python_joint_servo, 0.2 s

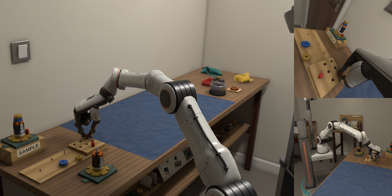R joints 63 44 58 18 69 -87, 511 -615 48, 3 0 -100, 99 -16 3, 0, tips 21 50 176, 23 79 178, 9 62 100, -14 57 89, -30 57 80. Torso joints 337. Base. Camera 380 789 703, -9 -94 -33, -100 8 3
arm.servo_j([1.105, 0.772, 1.009, 0.311, 1.196, -1.519])
arm.gripper.move(0.000)
arm.move_thumb(0.021, 0.050, 0.176)
arm.move_index(0.023, 0.079, 0.178)
arm.move_middle(0.009, 0.062, 0.100)
arm.move_ring(-0.014, 0.057, 0.089)
arm.move_little(-0.030, 0.057, 0.080)
torso.move(0.337)
base.move(0.000, 0.000, 0.000)

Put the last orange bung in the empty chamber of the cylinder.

arm.servo_j([1.103, 0.748, 0.987, 0.280, 1.239, -1.500])
arm.move_thumb(0.022, 0.057, 0.174)
arm.move_index(0.024, 0.074, 0.176)
arm.move_middle(0.009, 0.062, 0.096)
arm.move_ring(-0.014, 0.057, 0.085)
arm.move_little(-0.029, 0.058, 0.077)
